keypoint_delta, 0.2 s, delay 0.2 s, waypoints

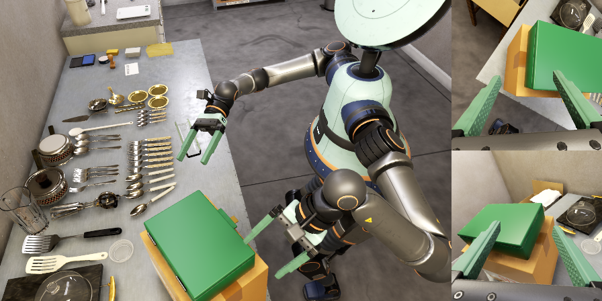R -122 637 614, -41 30 -86, -79 35 50, 80. L 47 631 327, -55 84 -6, -66 -39 64, 80. Camera 1018, -4 71 71, 100 5 0

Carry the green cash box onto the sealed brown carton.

R499498503501500500501501499 L502499500500502498501501500
